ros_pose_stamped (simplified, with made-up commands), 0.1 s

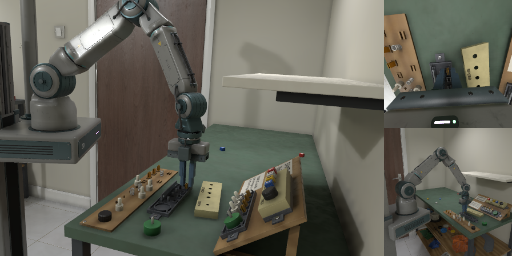R 512 -226 830, 0 0 -100, 93 -37 0, 14. Base. Camera 451 -1057 1164, 8 98 -20, 100 -7 6
pose: {position: {x: 0.5115, y: -0.2264, z: 0.8302}, orientation: {x: 0.829, y: 0.560, z: 0.002, w: 0.000}}
gripper: {position: 0.0139}
base: {forward: 0.0000, left: 0.0000, turn_left: 0.000}

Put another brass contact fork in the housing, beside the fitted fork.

pose: {position: {x: 0.5108, y: -0.2258, z: 0.8452}, orientation: {x: 0.829, y: 0.560, z: 0.002, w: 0.000}}
base: {forward: -0.0002, left: 0.0000, turn_left: -0.001}
